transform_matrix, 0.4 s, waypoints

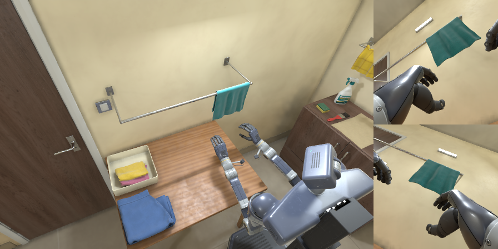R 619 -81 1030, 90 35 -26, 26 5 97, 51, tips 15 14 125, 21 80 126, 4 80 126, -12 81 122, -27 83 109. L 615 112 1026, 96 -10 -27, -28 -5 -96, 52, tips 15 -13 124, 21 -80 126, 4 -80 125, -13 -81 122, -28 -83 109. Base. Camera -152 697 2159, 63 -30 -72, -43 -90 0
right matrix: -0.353 0.257 0.900 0.619 0.935 0.047 0.353 -0.081 0.049 0.965 -0.256 1.030; gripper: 0.051; thumb: 0.015 0.014 0.125; index: 0.021 0.080 0.126; middle: 0.004 0.080 0.126; ring: -0.012 0.081 0.122; little: -0.027 0.083 0.109
left matrix: -0.080 -0.279 0.957 0.615 -0.994 -0.047 -0.097 0.112 0.072 -0.959 -0.274 1.026; gripper: 0.052; thumb: 0.015 -0.013 0.124; index: 0.021 -0.080 0.126; middle: 0.004 -0.080 0.125; ring: -0.013 -0.081 0.122; little: -0.028 -0.083 0.109
base: 0.000 0.000 0.000

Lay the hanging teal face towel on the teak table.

right matrix: -0.262 -0.173 0.950 0.639 0.965 -0.012 0.264 -0.105 -0.035 0.985 0.170 1.087
left matrix: -0.125 0.167 0.978 0.636 -0.992 -0.011 -0.125 0.089 -0.010 -0.986 0.167 1.083
